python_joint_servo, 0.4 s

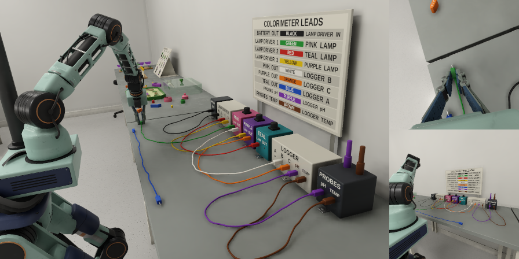R joints -36 50 27 89 -18 24 -17, 372 566 804, 6 42 -91, 99 -13 0, 13. Torso joints 282. Base. Camera 233 -973 1266, 25 91 -33, 95 -29 -7
arm.servo_j([-0.622, 0.867, 0.472, 1.549, -0.313, 0.417, -0.302])
arm.gripper.move(0.013)
torso.move(0.282)
base.move(0.000, 0.000, 0.000)

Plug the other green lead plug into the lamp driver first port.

arm.servo_j([-0.612, 0.830, 0.482, 1.550, -0.300, 0.452, -0.298])
arm.gripper.move(0.000)
